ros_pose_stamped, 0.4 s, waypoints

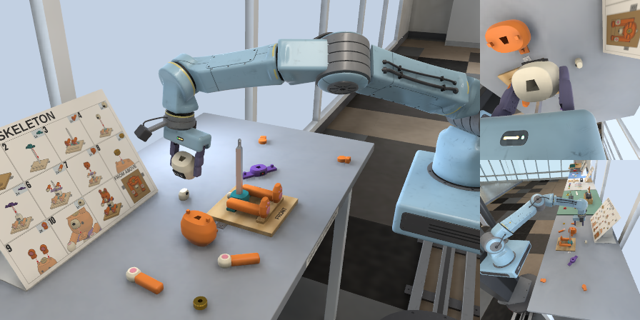R 647 378 153, 10 9 -99, 99 -13 8, 57. Camera 103 1110 599, 41 -80 -44, -89 -46 0
pose: {position: {x: 0.6468, y: 0.3781, z: 0.1527}, orientation: {x: -0.747, y: -0.661, z: -0.068, w: 0.003}}
gripper: {position: 0.0566}

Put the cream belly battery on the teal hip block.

pose: {position: {x: 0.6032, y: 0.3431, z: 0.2056}, orientation: {x: -0.474, y: -0.874, z: 0.024, w: 0.102}}
gripper: {position: 0.0468}
